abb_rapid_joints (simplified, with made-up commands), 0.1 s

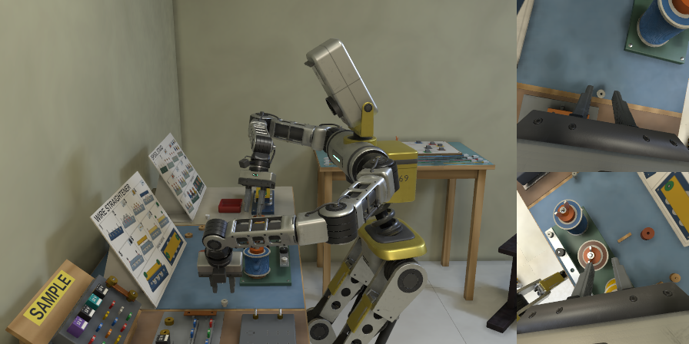R joints 100 33 -93 121 -94 65 29, 383 -6 159, 21 37 -90, 87 -49 0, 33. L joints 80 54 -87 72 -69 81 -86, 501 299 57, -7 -41 -91, -99 17 0, 35. Torso joints 362. Base. Camera 555 1540 733, -12 -95 -28, -99 13 -2
T_ROB_R: MoveAbsJ [100.1,33.4,-93.5,121.2,-94.0,65.2,29.4], v10, fine, tool0;
T_ROB_R: g_MoveTo 32.5;
T_ROB_L: MoveAbsJ [79.8,54.3,-86.7,71.7,-69.1,80.8,-85.7], v10, fine, tool0;
T_ROB_L: g_MoveTo 35.0;
Set_torso [362.2];
Set_base [0.0,0.0,0.0];

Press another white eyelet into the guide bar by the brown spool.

T_ROB_R: MoveAbsJ [98.6,42.5,-93.5,121.2,-91.7,65.0,19.4], v400, fine, tool0;
T_ROB_L: MoveAbsJ [79.8,54.4,-86.7,71.7,-69.1,80.8,-85.7], v10, fine, tool0;
Set_base [0.2,0.2,0.0];
